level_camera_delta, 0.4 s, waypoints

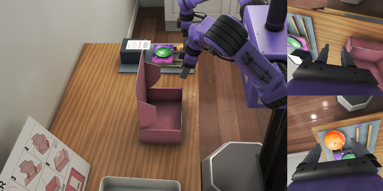R 148 906 1350, 0 100 0, -11 0 -99, 94. L 108 859 1052, -25 96 16, -15 13 -98, 41. Base. Camera 980, -5 68 73, 100 7 0

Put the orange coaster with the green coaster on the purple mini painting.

R494542503500499500500 L500500500 B500500500
